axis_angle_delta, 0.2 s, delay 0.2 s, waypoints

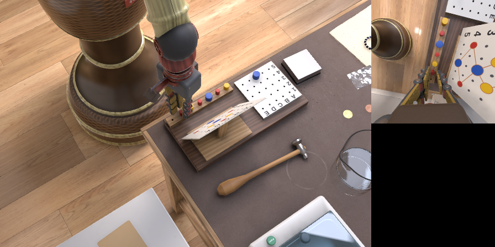R 568 -173 67, 0 -1 -100, 100 2 0, 19. Camera 934 -499 970, -33 30 -90, 73 69 -3

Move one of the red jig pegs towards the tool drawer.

position: 0.0 0.0 -0.8; rotation: -0.22 -0.04 -0.98 0.3; gripper: 0.8
